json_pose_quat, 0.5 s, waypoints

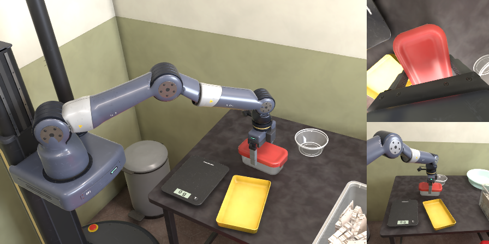R 527 474 73, 0 0 -100, 9 100 0, 97. Camera 1042 -586 1069, -51 64 -58, 82 56 -11
{"arm": {"position": [0.527, 0.474, 0.073], "rotation": [0.002, -0.044, -0.999, 0.002], "gripper": 0.097}}

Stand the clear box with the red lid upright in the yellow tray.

{"arm": {"position": [0.536, 0.422, 0.105], "rotation": [0.002, -0.230, -0.973, 0.001], "gripper": 0.090}}
